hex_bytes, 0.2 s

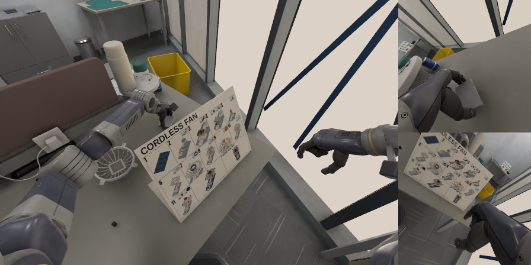R 322 418 261, 0 100 0, -67 0 74, 34, tips 15 13 124, 15 81 125, 6 43 74, -10 40 66, -22 39 60. L -160 582 600, 0 100 0, -20 0 -98, 69, tips 15 -6 125, 24 -91 126, 7 -91 125, -10 -40 60, -21 -40 54. Base. Head 0 48. Camera 626, 0 74 67, 100 0 0

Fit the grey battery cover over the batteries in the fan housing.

92A7A097A8037FB5DCA5280080080080080080080080080080080080080080080076B97569E8077F78596E27FD8348158077DB8067F87DB8098027F47DF7FE7F77F0800800800800800
